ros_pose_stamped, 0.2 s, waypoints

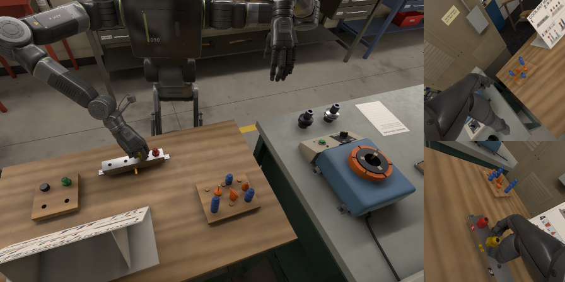R 439 -101 903, -1 0 -100, 63 78 0, 20, tips 15 28 124, 24 62 125, 6 64 125, -10 43 56, -22 42 51. L 335 351 1223, 0 0 -100, -100 0 0, 96, tips 15 12 123, 21 -106 124, 4 -106 125, -13 -107 122, -28 -104 102. Base. Camera 967 97 1640, -62 9 -78, 7 100 6
right_pose: {position: {x: 0.4394, y: -0.1007, z: 0.9025}, orientation: {x: -0.335, y: -0.942, z: 0.001, w: 0.003}}
right_gripper: {position: 0.0199}
right_thumb: {thumb_x: 0.0149, thumb_y: 0.0285, thumb_z: 0.1241}
right_index: {index_x: 0.0240, index_y: 0.0624, index_z: 0.1254}
right_middle: {middle_x: 0.0062, middle_y: 0.0642, middle_z: 0.1254}
right_ring: {ring_x: -0.0101, ring_y: 0.0430, ring_z: 0.0561}
right_little: {little_x: -0.0220, little_y: 0.0421, little_z: 0.0509}
left_pose: {position: {x: 0.3347, y: 0.3512, z: 1.2230}, orientation: {x: 0.707, y: -0.707, z: -0.001, w: 0.001}}
left_gripper: {position: 0.0960}
left_thumb: {thumb_x: 0.0150, thumb_y: 0.0120, thumb_z: 0.1231}
left_index: {index_x: 0.0211, index_y: -0.1056, index_z: 0.1242}
left_middle: {middle_x: 0.0040, middle_y: -0.1062, middle_z: 0.1253}
left_ring: {ring_x: -0.0125, ring_y: -0.1069, ring_z: 0.1215}
left_little: {little_x: -0.0281, little_y: -0.1044, little_z: 0.1022}
base: {forward: 0.0000, left: 0.0000, turn_left: 0.000}

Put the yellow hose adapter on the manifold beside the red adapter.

right_pose: {position: {x: 0.4395, y: -0.1007, z: 0.9022}, orientation: {x: -0.348, y: -0.938, z: 0.001, w: 0.003}}
right_gripper: {position: 0.0052}
right_thumb: {thumb_x: 0.0169, thumb_y: 0.0435, thumb_z: 0.1201}
right_index: {index_x: 0.0223, index_y: 0.0547, index_z: 0.1231}
right_middle: {middle_x: 0.0064, middle_y: 0.0566, middle_z: 0.1225}
right_ring: {ring_x: -0.0106, ring_y: 0.0426, ring_z: 0.0557}
right_little: {little_x: -0.0213, little_y: 0.0412, little_z: 0.0515}
left_pose: {position: {x: 0.3353, y: 0.3506, z: 1.2230}, orientation: {x: 0.707, y: -0.707, z: 0.000, w: 0.000}}
